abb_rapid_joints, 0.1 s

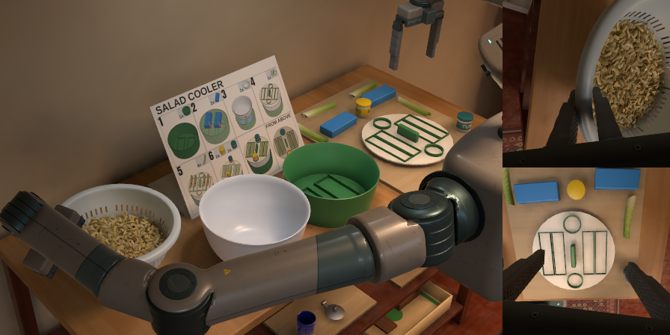R joints 111 61 -97 91 -80 100 -140, 619 -458 250, 0 0 -100, -17 -99 0, 128. L joints 77 71 -69 63 110 -89 11, 626 612 131, 16 -44 -88, 30 -83 47, 21. Torso joints 673. Base. Camera -384 1095 1172, 59 -55 -59, -68 -74 2
T_ROB_R: MoveAbsJ [110.7,61.1,-96.9,91.4,-80.5,100.1,-139.8], vmax, fine, tool0;
T_ROB_R: g_MoveTo 128.0;
T_ROB_L: MoveAbsJ [76.7,71.4,-69.0,63.1,109.9,-88.7,11.3], vmax, fine, tool0;
T_ROB_L: g_MoveTo 21.0;
Set_torso [673.4];
Set_base [0.0,0.0,0.0];

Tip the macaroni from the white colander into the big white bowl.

T_ROB_R: MoveAbsJ [110.6,61.2,-96.9,91.5,-80.5,100.0,-139.8], vmax, fine, tool0;
T_ROB_L: MoveAbsJ [78.4,71.0,-69.1,62.3,109.2,-90.9,12.0], vmax, fine, tool0;
T_ROB_L: g_MoveTo 0.5;
